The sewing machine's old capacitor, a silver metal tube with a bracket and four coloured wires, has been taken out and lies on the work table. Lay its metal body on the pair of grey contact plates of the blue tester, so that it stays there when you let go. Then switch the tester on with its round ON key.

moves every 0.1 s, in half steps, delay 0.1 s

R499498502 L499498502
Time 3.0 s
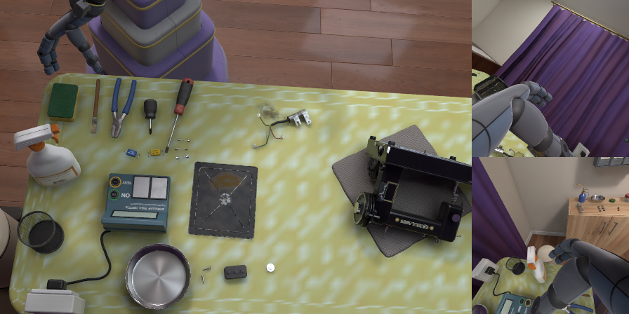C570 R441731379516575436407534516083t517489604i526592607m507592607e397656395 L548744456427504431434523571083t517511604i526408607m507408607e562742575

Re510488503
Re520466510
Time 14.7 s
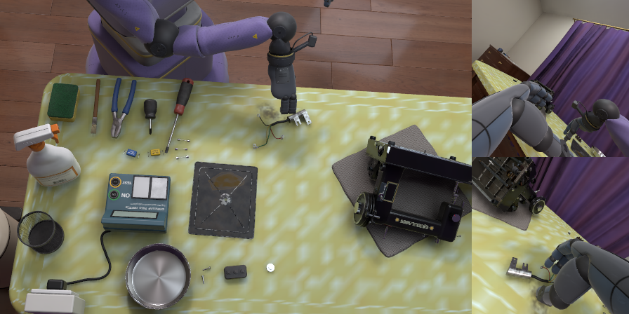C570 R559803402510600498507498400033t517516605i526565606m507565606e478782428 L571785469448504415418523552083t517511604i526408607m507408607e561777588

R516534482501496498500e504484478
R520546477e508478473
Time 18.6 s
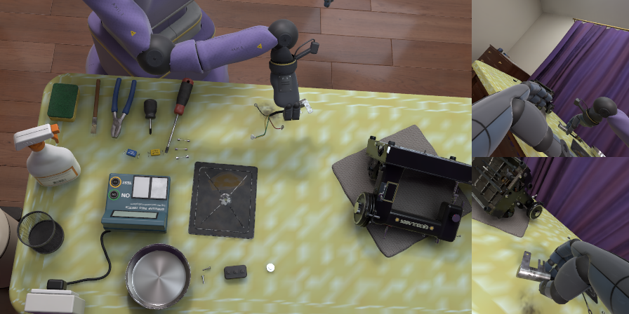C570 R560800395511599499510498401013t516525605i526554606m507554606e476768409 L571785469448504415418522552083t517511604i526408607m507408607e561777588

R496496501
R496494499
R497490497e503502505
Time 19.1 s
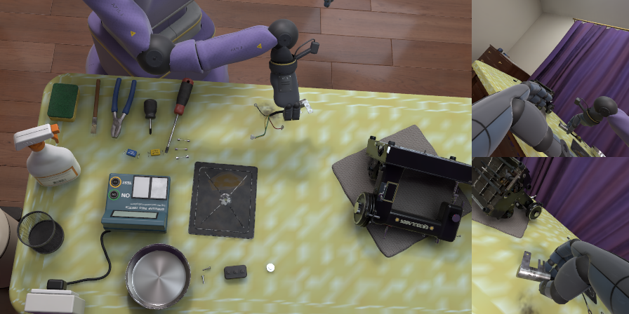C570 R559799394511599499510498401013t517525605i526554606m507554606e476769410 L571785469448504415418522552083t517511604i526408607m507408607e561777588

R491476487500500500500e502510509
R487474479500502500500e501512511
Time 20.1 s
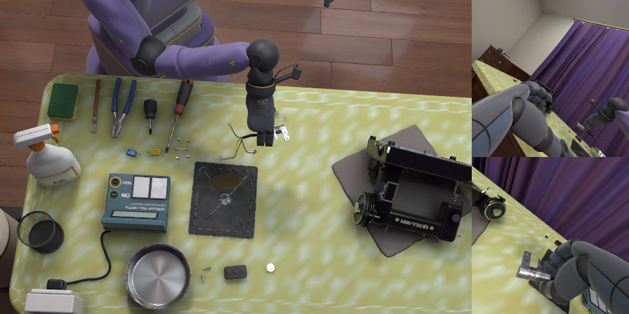C570 R540787370510599497494498400013t517525605i526554606m507554606e471778414 L571785469448504415418522552083t517511604i526408607m507408607e561777588

R389508431500526500500e467534511
R381514437499526502500e467534513
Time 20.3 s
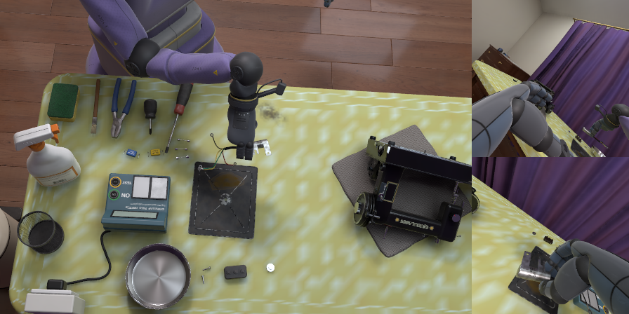C570 R529788362510599496485498401013t517525605i526554606m507554606e467782415 L571785469448504415418522552083t517511604i526408607m507408607e561777588

R379518445499526502500e466534517
R378520455500526500500e467532519
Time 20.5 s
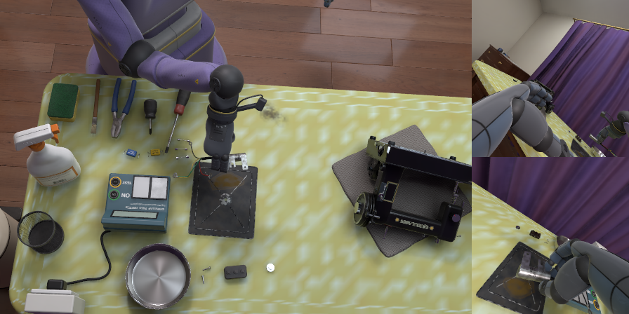C570 R515790355509599495475498403013t517525605i526554606m507554606e463786416 L571785468448504415418522552083t517511604i526408607m507408607e561777588

R381520466500526500500e469528520
R387520474499524502500e471526520
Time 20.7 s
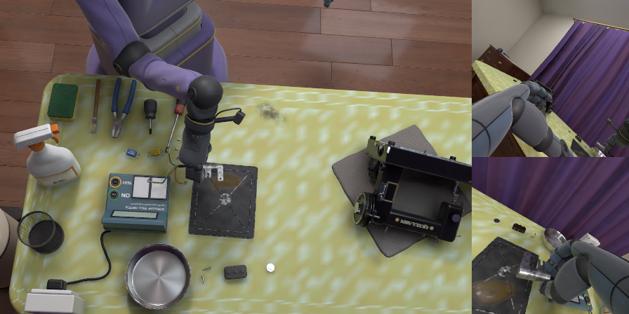C570 R502793350509599495465498406013t517525605i526554606m507554606e460790419 L571785468448504415418522552083t517511604i526408607m507408607e561777588

R397518481499520502500e475522520
R410516487500518500500e480518519
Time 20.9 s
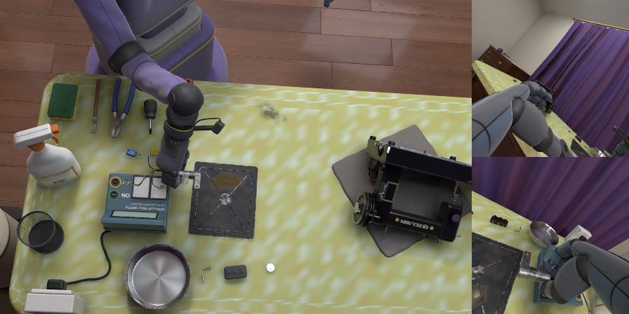C570 R490796347508600494457498410013t517525605i526554606m507554606e456793421 L571785469448504415418522552083t517511604i526408607m507408607e561777588

R423512493500516500500e483514516
R436510497500514500500t503508499e486512512
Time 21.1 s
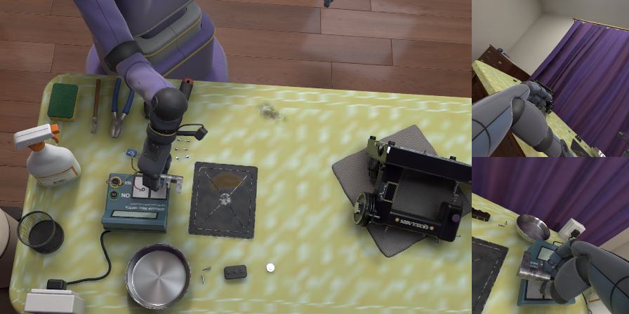C570 R480798346508599494451498413013t517525605i526554606m507554606e454795423 L571785468448504415418522552083t517511604i526408607m507408607e561777588

R450508499499510502500e491510510
R466504500499506502500e494506506
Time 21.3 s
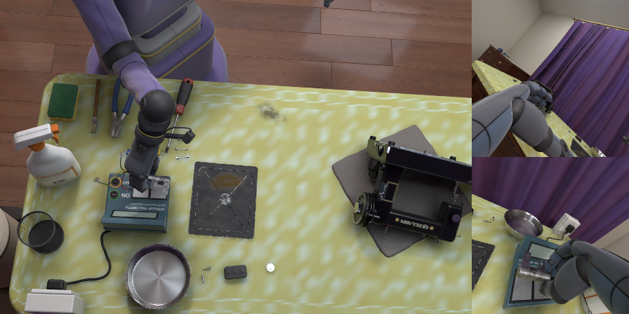C570 R474799345507599493447498415013t517525605i526554606m507554606e452797425 L571785468448504415418522552083t517511604i526408607m507408607e561777588

R485500502
hold
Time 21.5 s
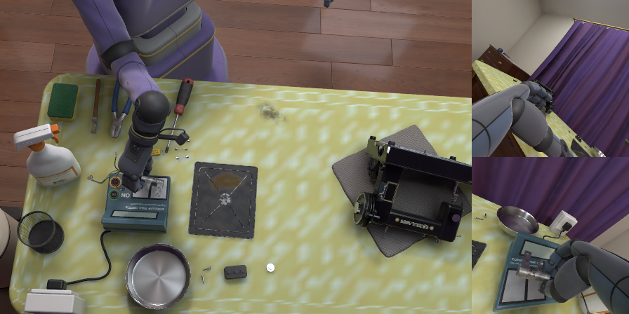C570 R471799345507600493446498416013t517525606i526554606m507554606e451797426 L571785468448504415418522552083t517511604i526408607m507408607e561777588

R498498501
hold
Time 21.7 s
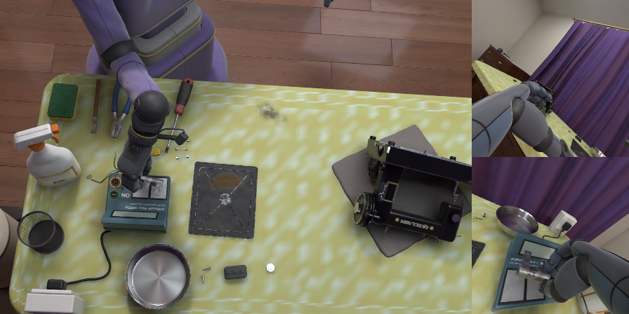C570 R471799345507600493446498416013t517525606i526554606m507554606e451797426 L571785468448504415418522552083t517511604i526408607m507408607e561777588

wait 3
R499498502
hold
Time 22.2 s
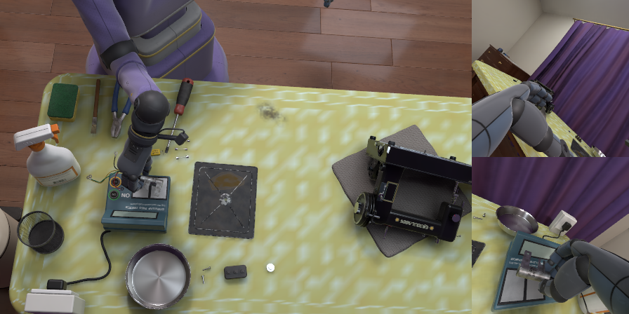C570 R471799345507600493446498416013t517525606i526554606m507554606e451797426 L571785468448504415418522552083t517511604i526408607m507408607e561777588

hold
R500498500
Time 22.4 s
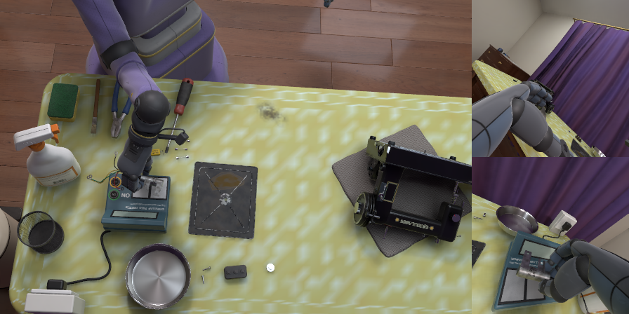C570 R471800345507600493446498416013t517525606i526554606m507554606e451798426 L571785468448504415418522552083t517511604i526408607m507408607e561777588

hold
R500506500
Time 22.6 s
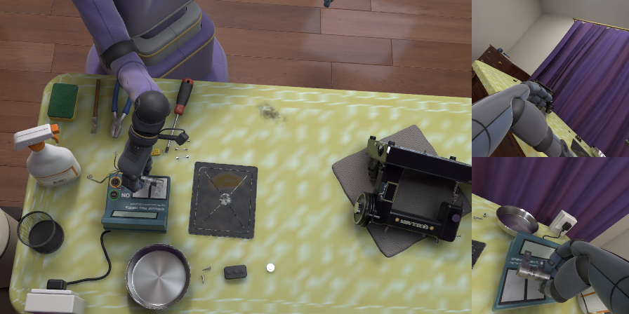C570 R471800345507600493446498416013t517525606i526554606m507554606e451797426 L571785468448504415418522552083t517511604i526408607m507408607e561777588

R500518500500496500500
R498532499500494500500
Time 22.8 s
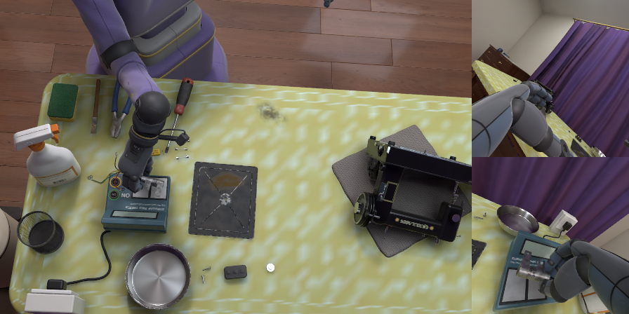C570 R471801345507600493446498416013t517525606i526554606m507554606e451798426 L571785468448504415418522552083t517511604i526408607m507408607e561777588

R499544498e478510510
R499538498499498498500e474510505
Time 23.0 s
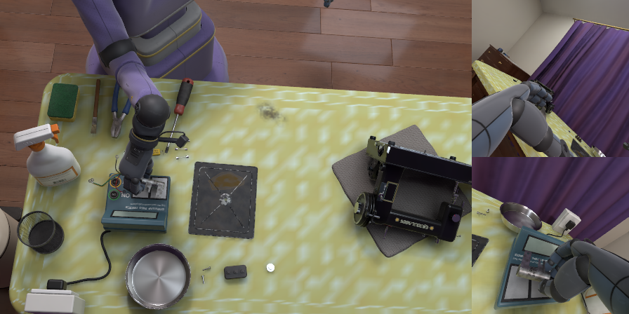C570 R471805345507600493448498415013t517525606i526554606m507554606e450799428 L571785468448504415418522552083t517511604i526408607m507408607e561777588

R498526499e477508499
R498512501500498500500e486504498
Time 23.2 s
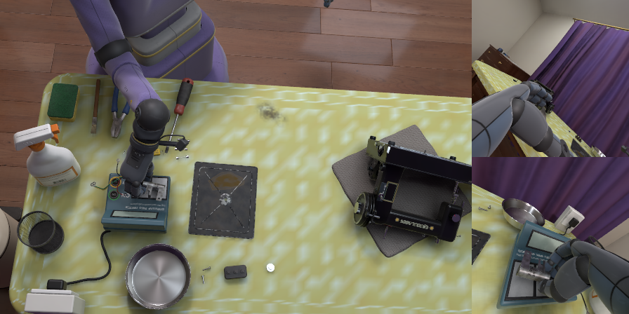C570 R471809345507599493448498414013t517525606i526554606m507554606e447800428 L571785468448504415418522552083t517511604i526408607m507408607e561777588

hold
hold
